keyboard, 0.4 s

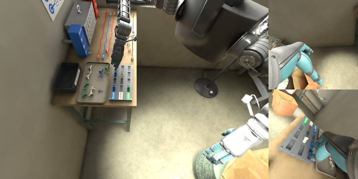R -76 658 556, -21 98 1, -16 -2 -99, 6, tips 15 32 124, 15 62 125, 6 43 74, -10 40 66. L 340 513 65, 0 100 0, 79 0 62, 96, tips 15 12 123, 21 -106 124, 4 -106 125, -13 -107 122. Camera 700, 5 87 50, 100 -5 0

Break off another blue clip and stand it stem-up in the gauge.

R> f10 s1 x1
